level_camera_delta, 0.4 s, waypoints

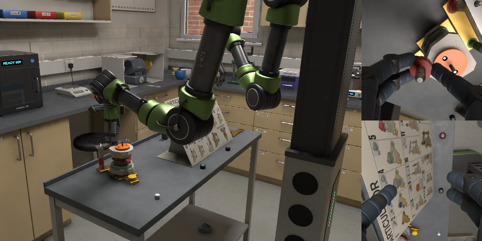R 146 257 1465, 0 100 0, 86 0 -52, 61, tips 0 -40 146, 12 39 147, -12 38 147. L -233 416 1114, 0 100 7, 9 -7 99, 17, tips 0 18 145, 12 -16 146, -12 -15 147. Base. Camera 590, 1 29 96, 100 -2 0

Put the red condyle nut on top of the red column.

R499501501500500500501t500500500i500500500m500500500 L434498574492451498485t500494498i500507498m500504499 B500500500
